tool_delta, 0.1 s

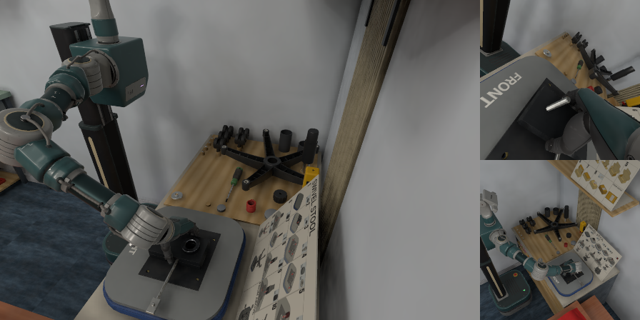R -162 634 474, 9 100 -4, 25 1 97, 74, tips 15 4 125, 21 92 125, 4 93 125, -12 93 122, -29 92 108. Base. Camera 1429, 1 57 82, 100 -2 0

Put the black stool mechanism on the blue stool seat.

R500498499500500500485t502543492i499477499m500487499r500493500l501496501 B500500500
